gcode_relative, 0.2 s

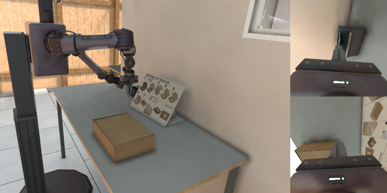R 495 -141 1001, 0 0 -100, 100 0 0, 8. L 733 269 916, 93 2 -36, -36 0 -93, 0. Base. Camera -126 -1286 1461, 52 78 -34, 85 -53 6

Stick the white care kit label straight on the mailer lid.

T1 G91 G1 X0.0 Y0.0 Z0.0 A0.0 B0.0 C0.0 S9.1
T2 G91 G1 X1.1 Y0.2 Z4.6 A0.0 B0.0 C0.0 S0.0
